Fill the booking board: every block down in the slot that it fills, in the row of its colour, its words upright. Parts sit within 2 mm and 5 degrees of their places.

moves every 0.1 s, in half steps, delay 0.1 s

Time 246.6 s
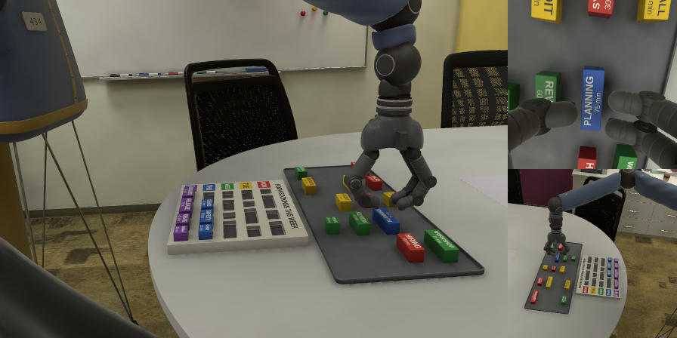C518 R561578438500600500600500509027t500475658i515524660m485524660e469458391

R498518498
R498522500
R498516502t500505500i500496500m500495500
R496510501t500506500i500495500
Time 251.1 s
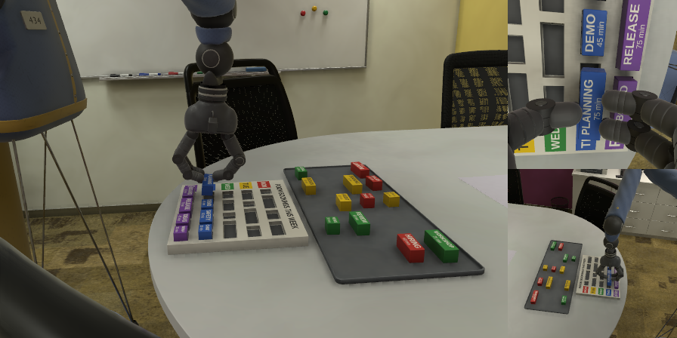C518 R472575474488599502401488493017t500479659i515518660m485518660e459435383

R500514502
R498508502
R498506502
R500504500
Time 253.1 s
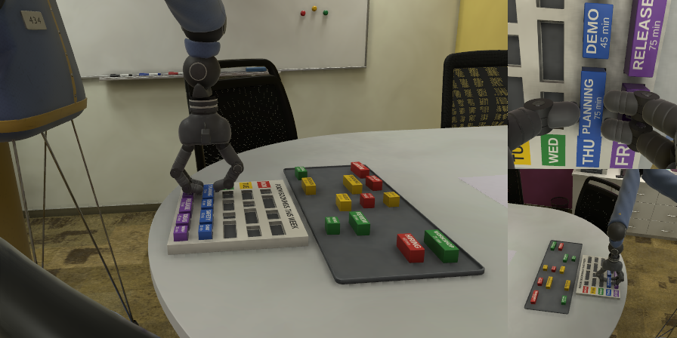C518 R472581474499600499400499493022t500476659i515520660m485520660e461443382

R534468481t500498500
R565472462i500503500m500503500
R586482448
R595494443e478500474
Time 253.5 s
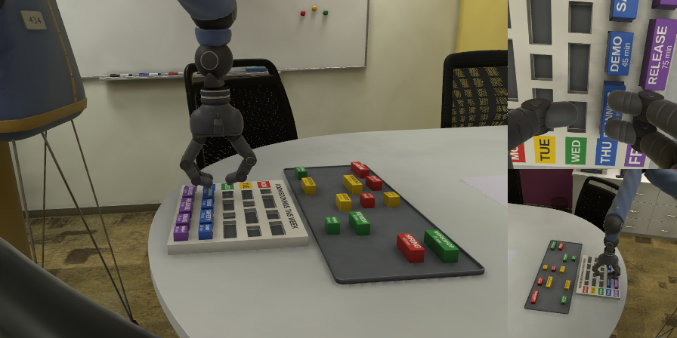C518 R483575467498600500400498493027t500474659i515524660m485524660e456440377

R599498442e483500479
R598496446500502498500e490500488
R597496443e493500493
R597498441
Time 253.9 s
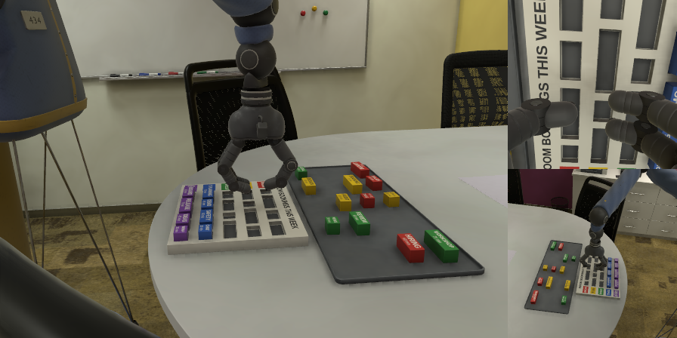C518 R502575456498600500400498494028t500474659i515524660m485524660e454439374

R597498441
R597496441498502498500
R597496443e514504514
R596498445e517502519
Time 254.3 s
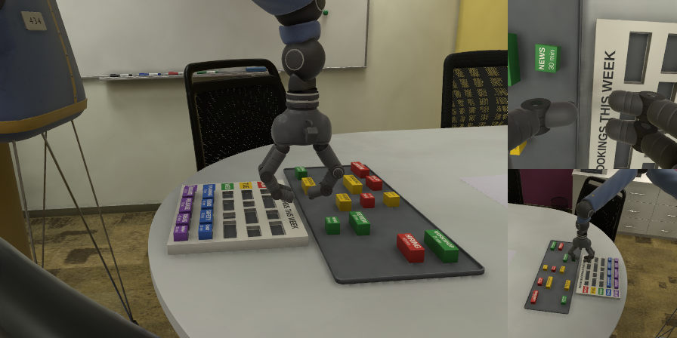C518 R522575443498600500400498495028t500474659i515524660m485524660e454440375

R596496445499500496500e523516522
R597498441e522538516
R597498441498502498500e525542520
R597500441e531528534
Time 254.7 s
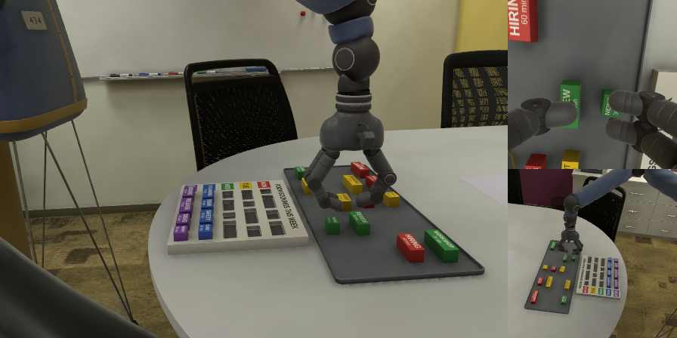C518 R546575429499600501400499495028t500474659i515524660m485524660e459445380

R597498443
R596496445
R590500448498502498500
R583502451
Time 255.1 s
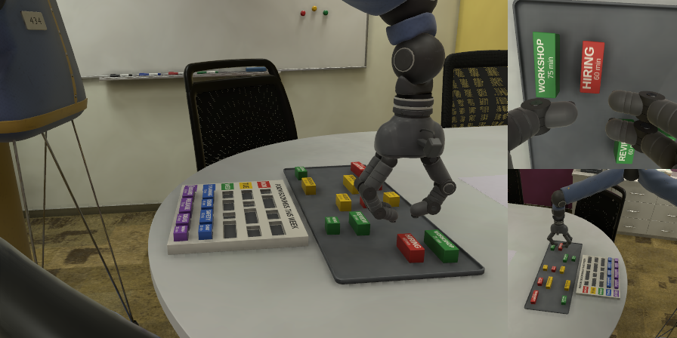C518 R564575418498600501400498496028t500474659i515524660m485524660e465447388

R558508467
R531514483
R511510494
hold
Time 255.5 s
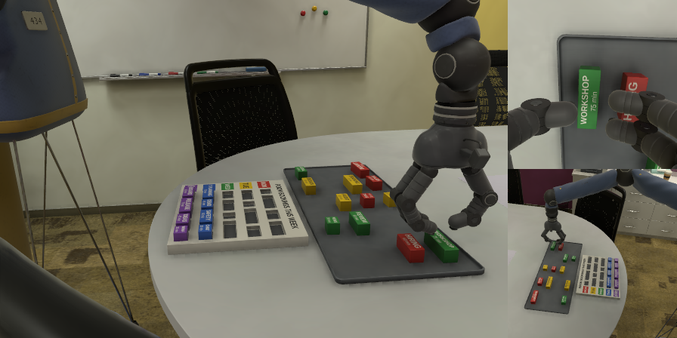C518 R575578411499600501400499496028t500474659i515524660m485524660e472452397

hold
hold
hold
hold
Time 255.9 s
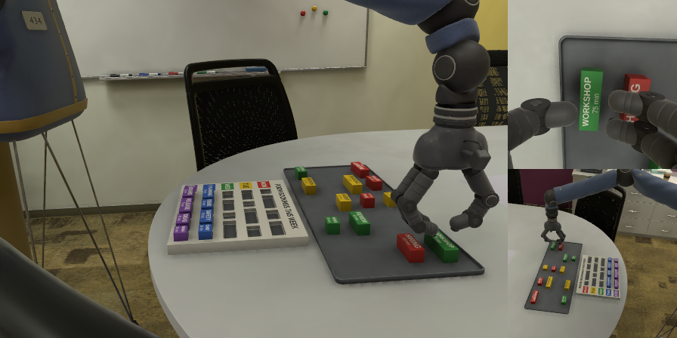C518 R575578411500600500400500496028t500474659i515524660m485524660e472453397

R499508506
R499520508
R499524506e507538505
R499516504t500506500i500496500m500495500e506538503
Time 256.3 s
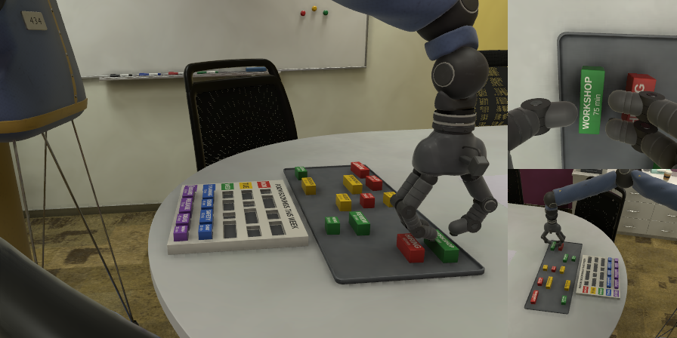C518 R575581412499600500400499496028t500474659i515524660m485524660e473455398

R498508500i500495500
R498502502t500506500i500495500m500495500
Rt500498500i500495500m500495500
R497498504t500498499i500499499m500499499
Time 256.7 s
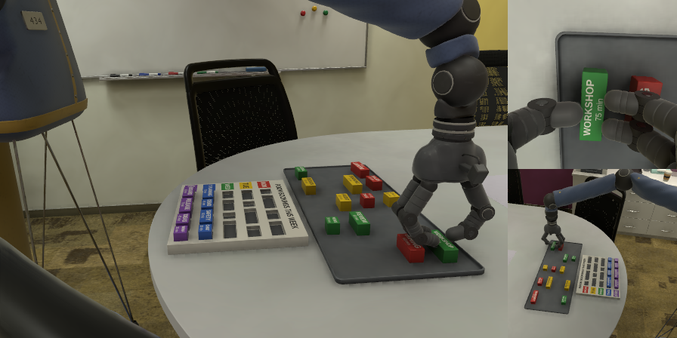C518 R575583411500600500400500496019t500479659i515520661m485519661e473458397

Rt500501499i500499499m500498499
Rt500503498
Rt500504499i500499499
Rt500503499i500498499m500498499
R498496502
R498484502i500498500
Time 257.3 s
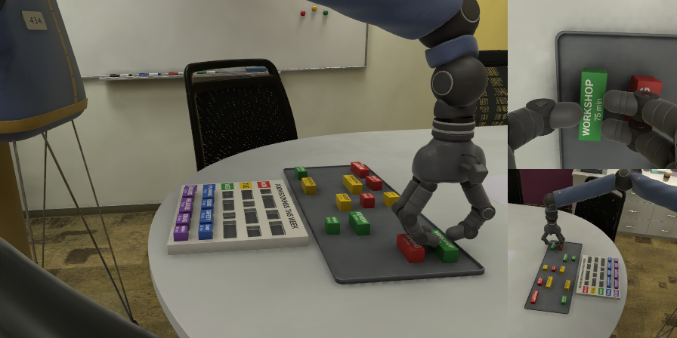C518 R575584412500600500400500496018t500479658i515519659m485519660e473458397

R493468503
R475448506
R449438512
R418450517502500502500
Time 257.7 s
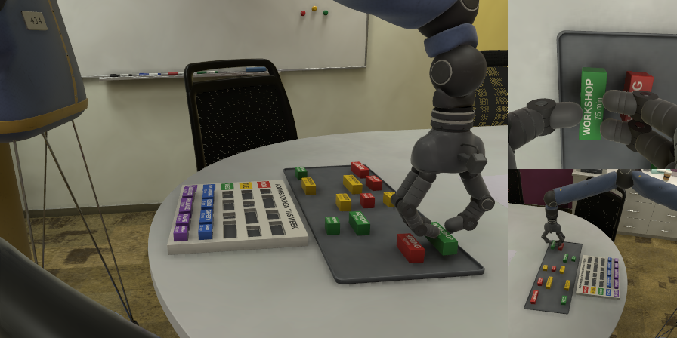C518 R572577412500600500400500496017t500479658i515519660m485519660e468452391

R397474523501498504500
R386492525501498506500
R386498525501500506500e455492444
R386498525503500507500
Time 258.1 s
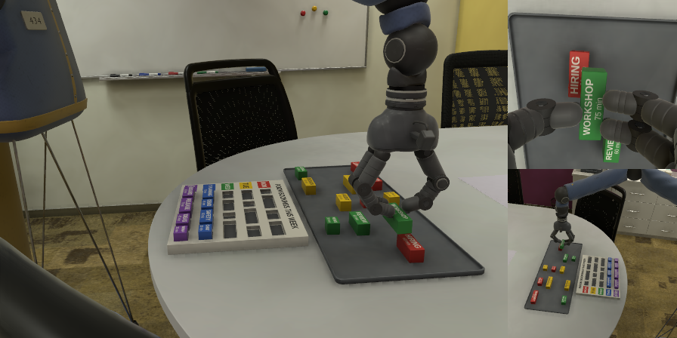C518 R554572416499600500400499495017t500479658i515519660m485519660e460448379

R386496527503498507500
R386498527501498508500
R386498527501498508500e460502459
R386498527e460504461
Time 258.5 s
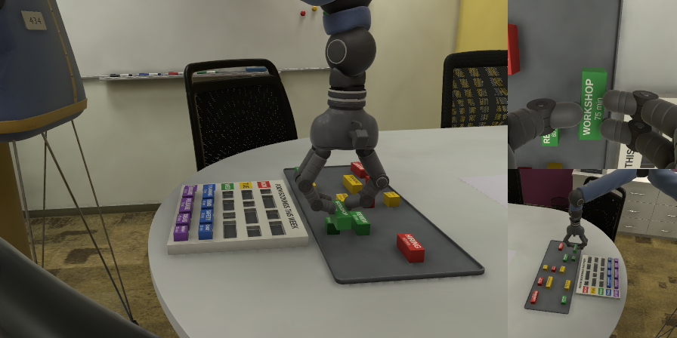C518 R528572423495600501400495495017t500479658i515519660m485519660e447447366

R386498525503500507500e460504463
R384498525503500507500e458506462
R388498526503500507500e459508465
R390498526501498506500e465510470
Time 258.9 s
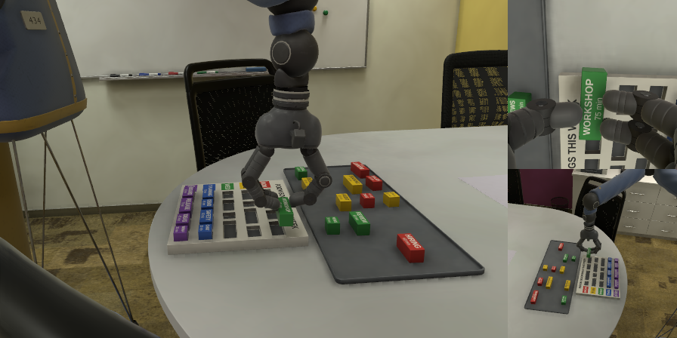C518 R505572428492600502400492494017t500479658i515519660m485519660e437447357

R403500524501498506500e470510475
R430506517
R458512509
R483510505
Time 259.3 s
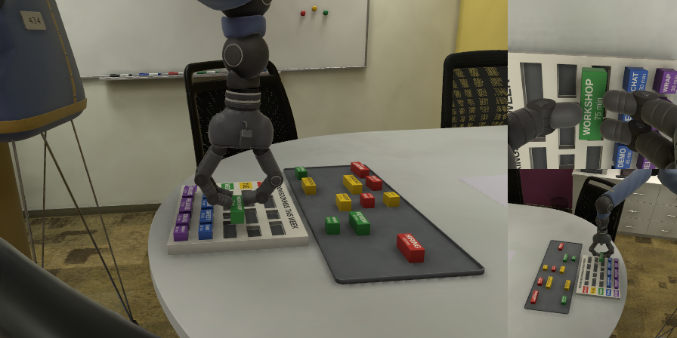C518 R488573432490599502401490493017t500479658i515519660m485519660e433448353

hold
R498498502500500502500
hold
R498498502500500502500i500497499
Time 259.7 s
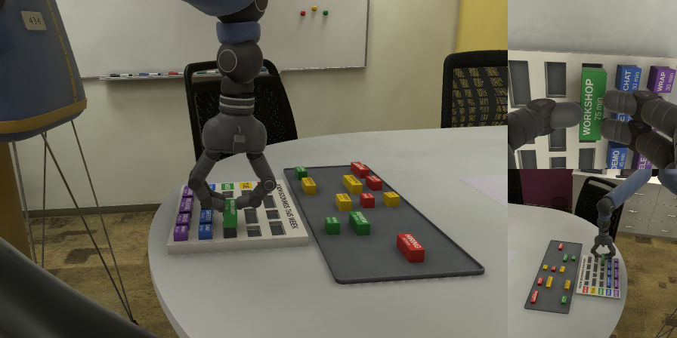C518 R486575432489599502401489493017t500479658i515519660m485519660e432449353

R497508504501500504500
R497516504501500508500
R497518504
R499512504
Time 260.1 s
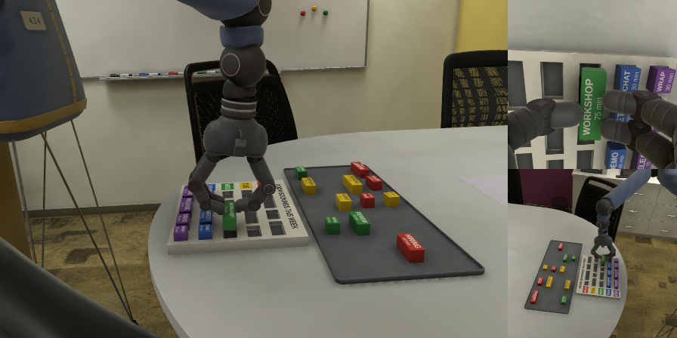C518 R486577432485599503401485493017t500479658i515518660m485518660e435451355

R498508502
R498504502
R500504500
R500502500498500498500
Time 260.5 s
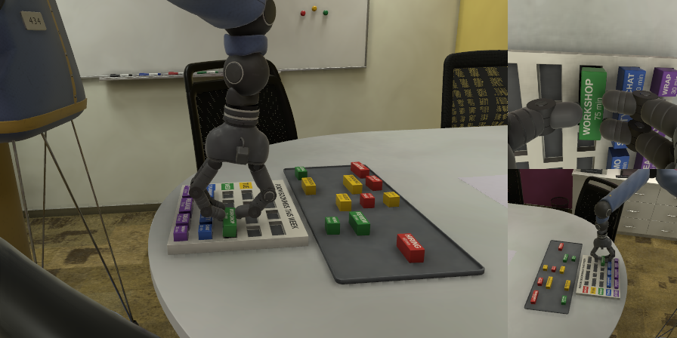C518 R486579432485599503401485493017t500479658i515518660m485518660e435451355

R498504500497500493500
R493504503496500489500
R493504503496500485500
R493504503496500485500
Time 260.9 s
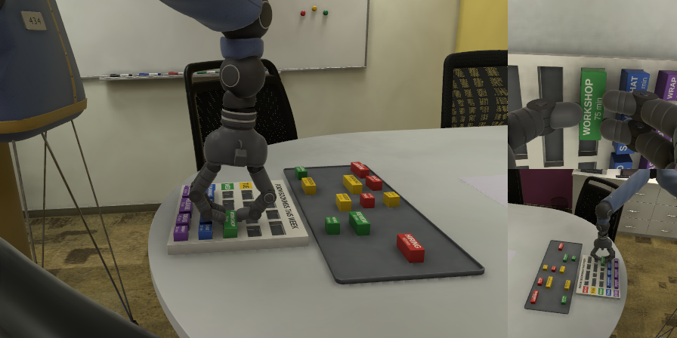C518 R486581432488599501401489493017t500479658i515518660m485518660e434452354

hold
hold
hold
Rt500501500i500499499m500499500
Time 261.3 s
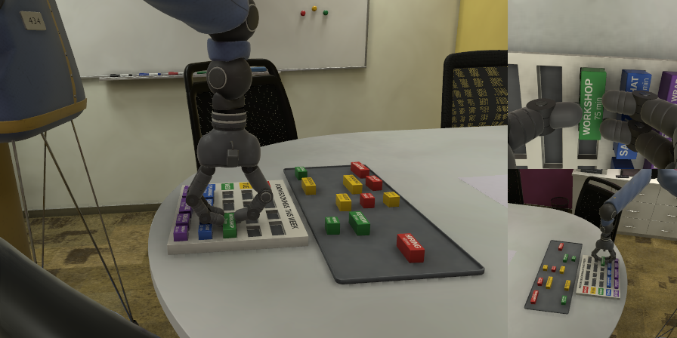C518 R485582432495600499400495494017t500479658i515518660m485518660e433453353

R498498502t500499500i500499500m500499500
Rt500498500i500502500m500502500
R498496502t500498500i500503500m500503500
R500484502500500498500i500504500e494490497
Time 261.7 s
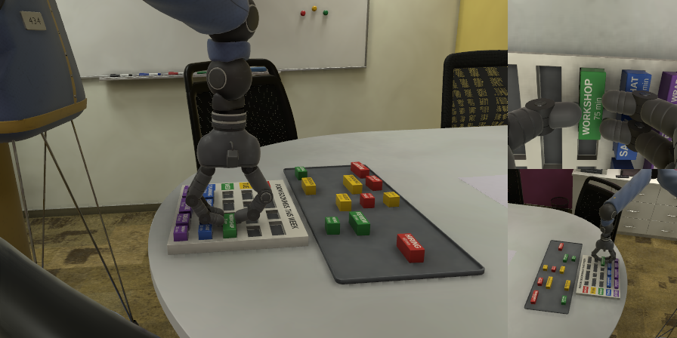C518 R485582432495600499400495494020t500477658i515519660m485520660e433453353

R508470503t500497500i500504500m500504500
R540464505500502498500i500504500
R576470507500504498500m500503500
R600482507500504498500i500501500e546494538
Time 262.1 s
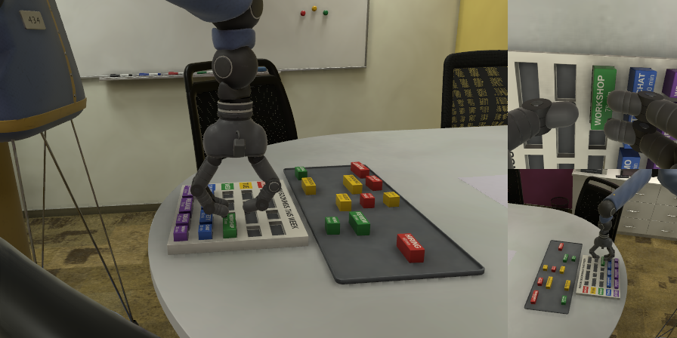C518 R491576433496600500400496494026t500475658i515523660m485523660e433450354

R610494508500506498500e553494545
R614496507499506496500e555500548
R614496507499506494500e555506550
R610496508499506494500e553506549
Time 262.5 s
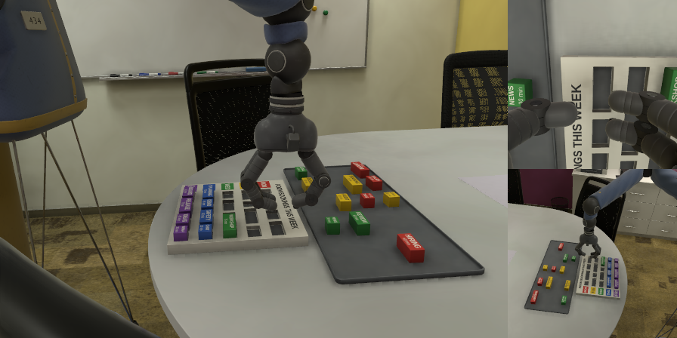C518 R518575434498600500400498499028t500474658i515524660m485524660e447448365

R596502508501506496500e547510546
R570508506501504496500e534510536
R538514502
R514508502
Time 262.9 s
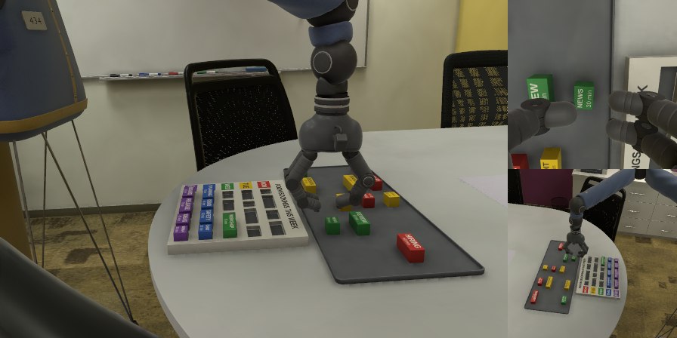C518 R533578434499600501400499502028t500474658i515524660m485524660e454450373

hold
hold
hold
R498512502
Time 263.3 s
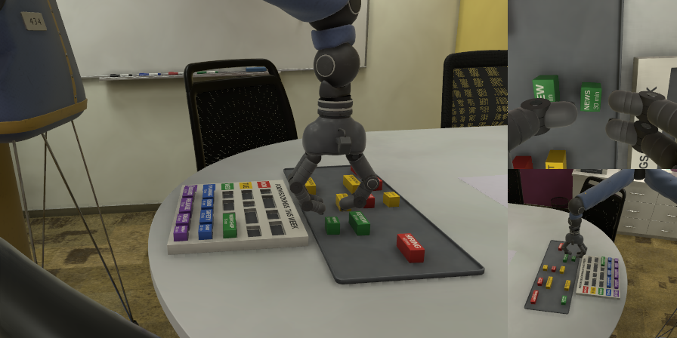C518 R534578434499600500400499502028t500474658i515524660m485524660e455450373

R500526502500498500500
R500530502
R498520502t500505500i500496500m500496500
R498510502t500506500i500495500m500495500
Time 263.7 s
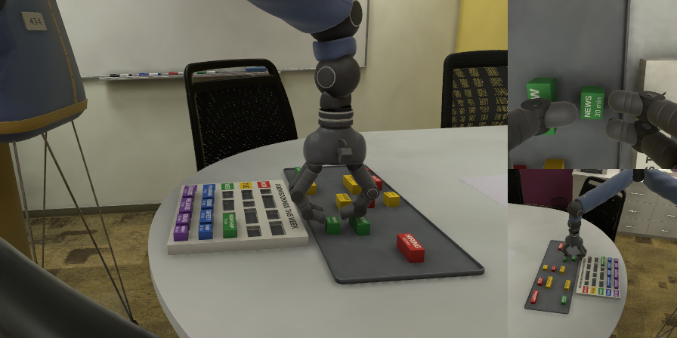C518 R534583435499600500400499501027t500474658i515524660m485524660e456452374

R498502502498500498500i500495500m500495500
Rt500503500i500495500m500495500
Rt500498500i500499500m500499500
Rt500500499i500499499m500499499
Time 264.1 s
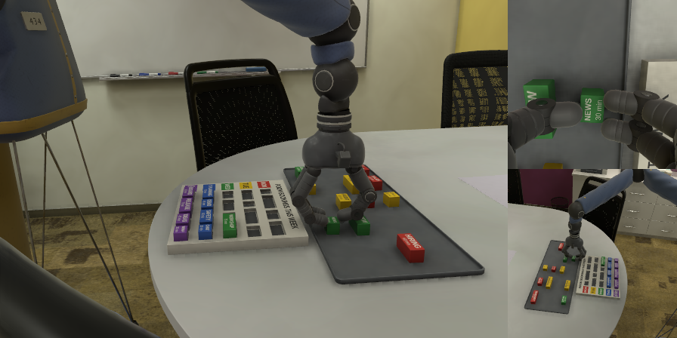C518 R534584435500600500400500501018t500479659i515519661m485519660e456453374

Rt500501499i500498499m500498499
Rt500502499m500499499
Rt500503499m500498499
Ri500498499
R498486502
R496470501i500497499
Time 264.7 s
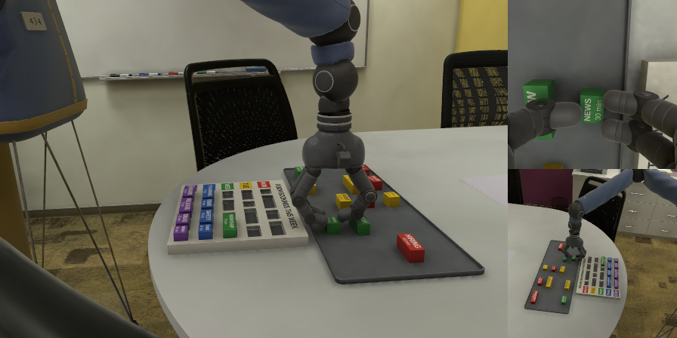C518 R534584434500600500400500501018t500479658i515519660m485519660e456453374

R481450507502500502500
R460436511503498505500
R432448519503496505500m500498500e472478473
R409468525503496507500e469488468
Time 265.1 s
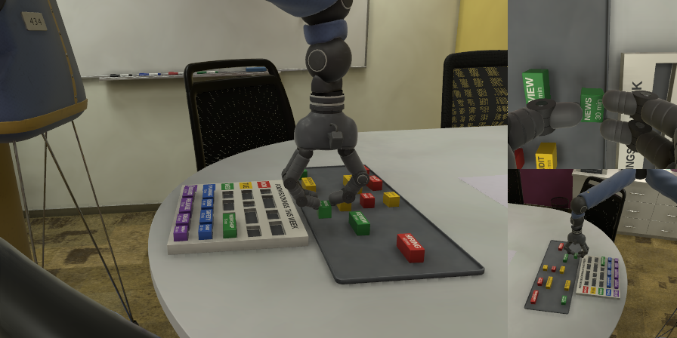C518 R528574436499600501400499500017t500479658i515519660m485519659e453449371

R396488529505496509500e469500468
R393496531505496509500e469506468
R393498531505496509500e470508471
R394498529507496509500e470506473
